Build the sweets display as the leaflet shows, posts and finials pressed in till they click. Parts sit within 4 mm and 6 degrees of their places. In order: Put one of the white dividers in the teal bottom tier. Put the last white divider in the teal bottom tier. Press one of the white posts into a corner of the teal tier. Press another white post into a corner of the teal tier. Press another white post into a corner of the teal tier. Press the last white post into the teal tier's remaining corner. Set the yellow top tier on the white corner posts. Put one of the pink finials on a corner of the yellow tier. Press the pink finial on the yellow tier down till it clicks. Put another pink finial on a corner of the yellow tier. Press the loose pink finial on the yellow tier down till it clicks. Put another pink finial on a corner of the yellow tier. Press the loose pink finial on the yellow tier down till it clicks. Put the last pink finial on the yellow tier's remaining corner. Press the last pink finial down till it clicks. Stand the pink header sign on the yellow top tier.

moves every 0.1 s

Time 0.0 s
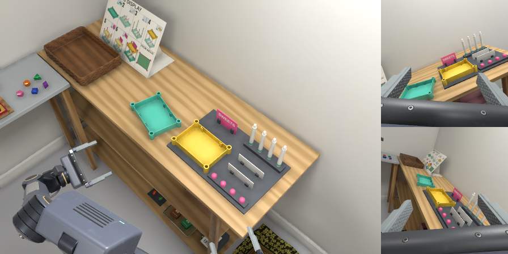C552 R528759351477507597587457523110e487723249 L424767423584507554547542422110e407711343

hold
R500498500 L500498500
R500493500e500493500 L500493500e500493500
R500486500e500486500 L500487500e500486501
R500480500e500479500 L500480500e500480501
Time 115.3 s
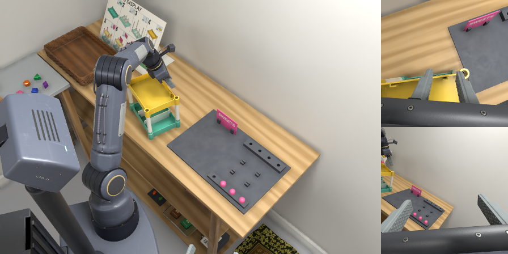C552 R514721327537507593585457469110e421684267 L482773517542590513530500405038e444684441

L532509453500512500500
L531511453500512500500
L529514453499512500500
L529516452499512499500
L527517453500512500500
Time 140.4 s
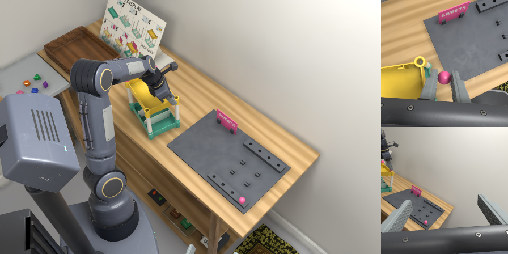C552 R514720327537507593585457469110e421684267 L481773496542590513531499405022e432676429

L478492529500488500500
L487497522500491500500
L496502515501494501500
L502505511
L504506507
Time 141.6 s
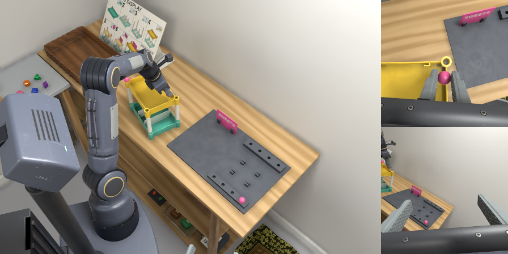C552 R514721327537507593585457469110e421684267 L478774507539590518542500409022e437678433

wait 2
L500499499
hold
L501499499
L509502503
L517506506
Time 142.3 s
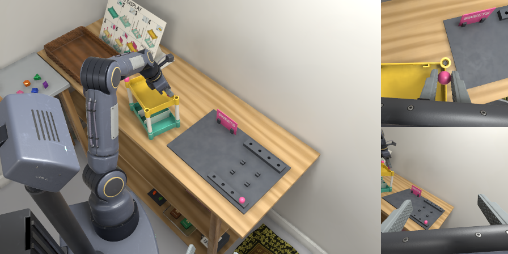C552 R514720327537507593585457469110e421684267 L480774507540590518542500409022e438679434

L519510506
L514511505
L506512502
L501513500500499499510
L499508499500500499509
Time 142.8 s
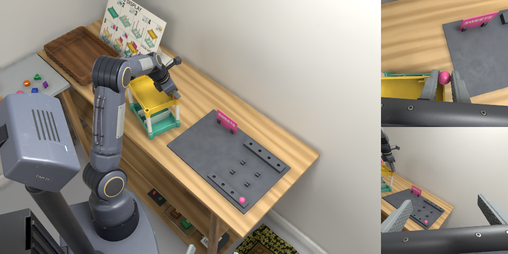C552 R514721327537507593585457469110e421684267 L486781509540590518542500409022e444682438

L499503499500500500500
hold
hold
hold
L500498500
L501493500
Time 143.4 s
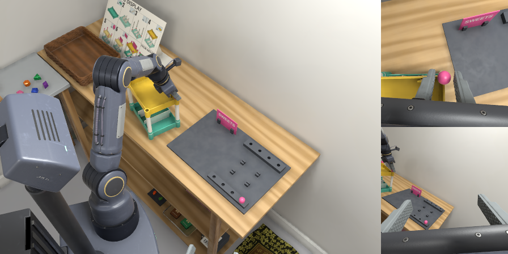C552 R514721327537507593585457469110e421684267 L486781509540590518542499409031e444682438

L502488500
L502486500
L502487500
L501492500
hold
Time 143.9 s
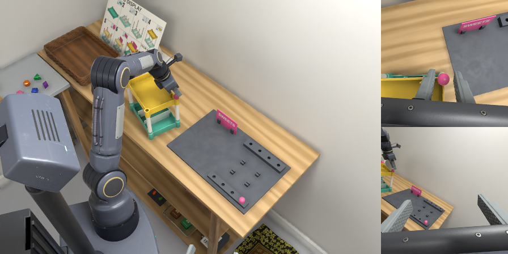C552 R514721327537507593585457469110e421684267 L487776510540590518542500409031e443681437

hold
L499499499500500500470
hold
hold
hold
hold
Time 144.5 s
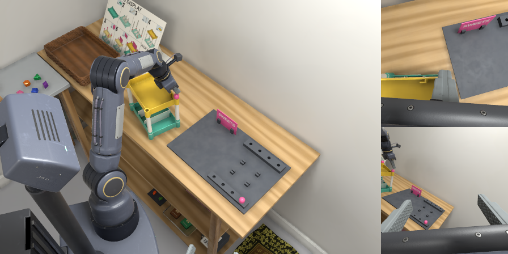C552 R514721327537507593585457469110e421684267 L486776509540590518542499409000e443681436

hold
L500500499
L500504499
L500508500
L500509500
L501509500
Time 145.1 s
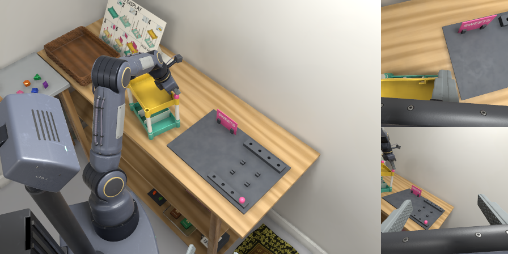C552 R514720327537507593585457469110e421684267 L487778510540590518542500409000e444681437

L501512500
L501515500
L501515500
L501513500
L500508499
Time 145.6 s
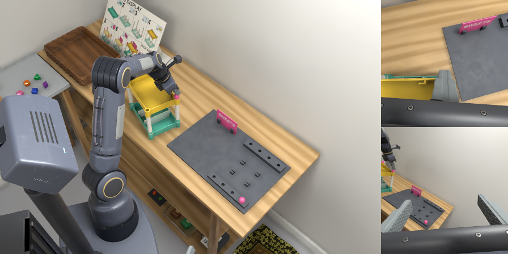C552 R513721326537507593585457469110e421684267 L487778510541589519542500409000e444682438

L499501499
L499496499
L499492499
L499492499
hold
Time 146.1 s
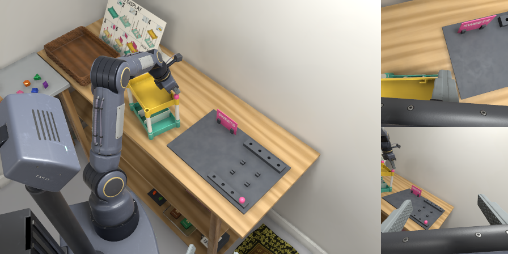C552 R514720327537507593585457469110e421684267 L486776509540590518542500409000e443681437

hold
hold
L500499499500500500532
hold
hold
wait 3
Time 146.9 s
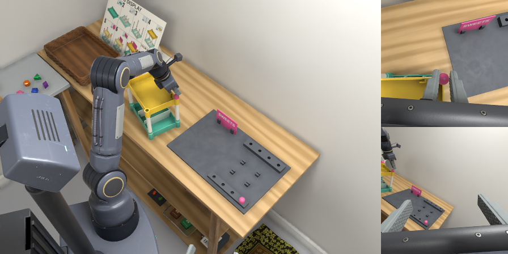C552 R514720327537507593585457469110e421684267 L486776509539590518542499409024e443681436

hold
hold
L499503500
L498509499
L498513498
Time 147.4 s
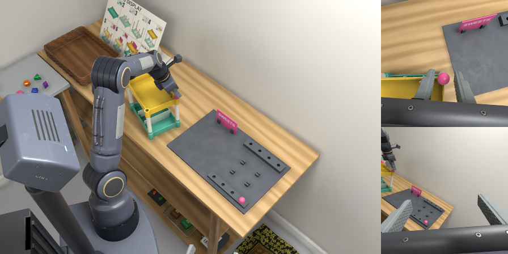C552 R514721327537507593585457469110e421684267 L486778509539590518542499409032e444681437

L498513498
L498509499
L499504499
hold
hold
L499499499500500500468
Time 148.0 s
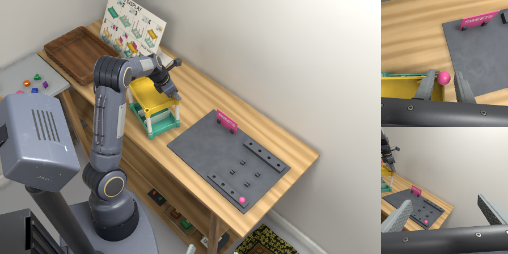C552 R514721327537507593585457469110e421684267 L486782509539590518542499409032e444682439

hold
hold
hold
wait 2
L500497500
L500494500
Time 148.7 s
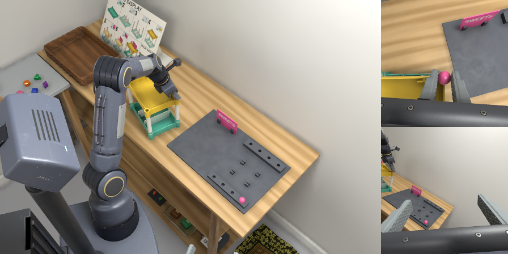C552 R514721327537507593585457469110e421684267 L486782509539590517542499409022e444682438

L500493500
hold
L500498499
hold
hold
L500503499
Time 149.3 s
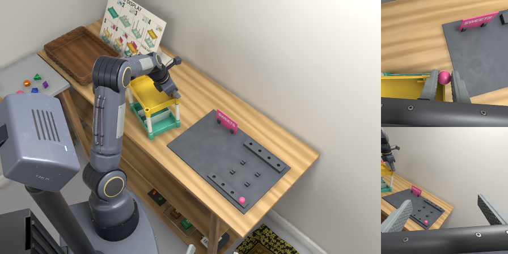C552 R514720327537507593585457469110e421684267 L486780509540590517542499409022e444682438

L500506499501500500516
L500505499
hold
hold
hold
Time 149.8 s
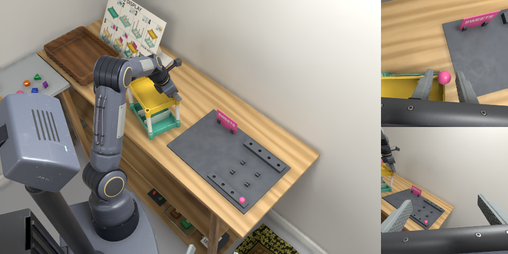C552 R514721327537507593585457469110e421684267 L486782509540590518542500409038e444682439

hold
L498497499
L494488497
L491478494
L492475490500502500500
L498478484500504500500
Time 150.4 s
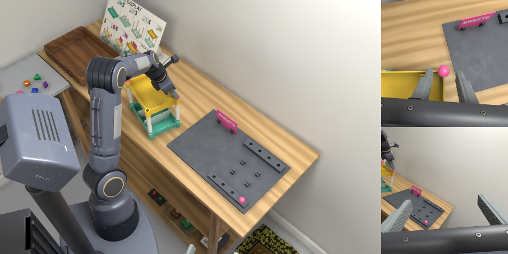C552 R514721327537507593585457469110e421684267 L483775507540590518541500409038e440679434

L509487475500508500500
L521497466500512500500
L530505459500515500500
L533511457500515500500
L534514456500515500500
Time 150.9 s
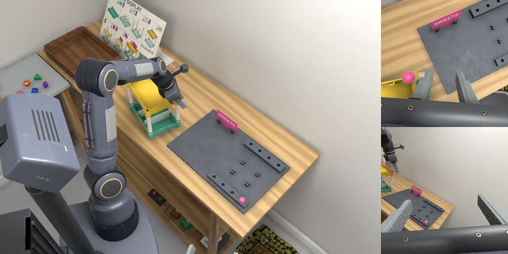C552 R514721327537507593585457469110e421684267 L494774490543590510522500402038e436677430

L535516456500515500500
L534517456500515500500
L533517455500514500500
L533517455500514500500
L532517455500514500500
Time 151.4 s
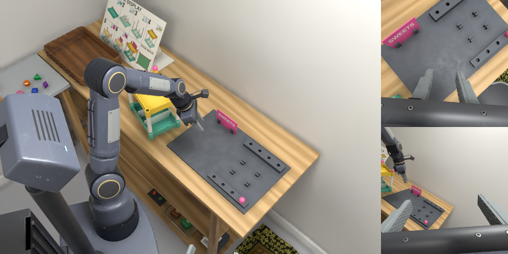C552 R514721327537507593585457469110e421684267 L511783468543590499496500400038e443677430

L531518454500514500500
L530518454500514499500
L530518454499514499500
L529518455500514500500
L528519454500514500500
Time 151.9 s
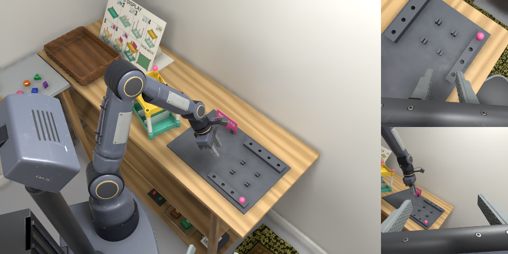C552 R514721327537507593585457469110e421684267 L527793444542590488471500404038e456681431

L528519454500514500500
L526520455500514499500
L525522455500515499500
L521523461500513500500
L518523468500511500500
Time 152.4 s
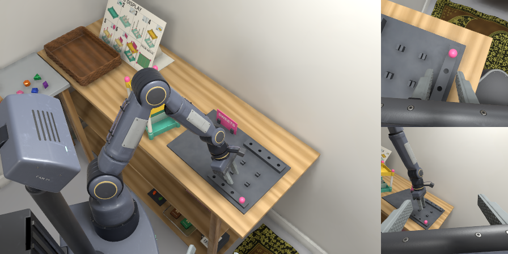C552 R514721327537507593585457469110e421684267 L541804422537590478448500414038e473688430

L513522477500507500500
L508519486500504499500
L504514493
L502508498
L500503499
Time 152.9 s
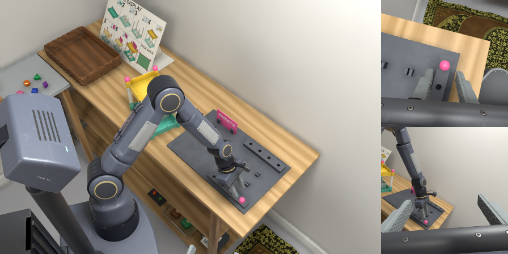C552 R514721327537507593585457469110e421684267 L546813415536590475442501418038e481695430

hold
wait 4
L499499501
hold
hold
hold
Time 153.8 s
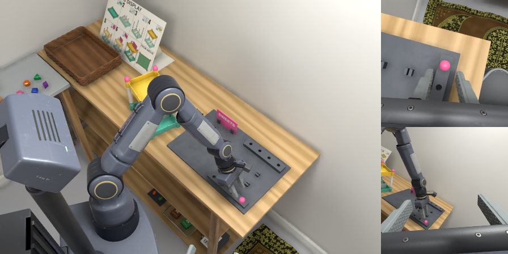C552 R514721327537507593585457469110e421684267 L546813415536590475442501418038e481695431

L503506496499500500500
L507513493
L509518492499501501500
L509519493
L506519494
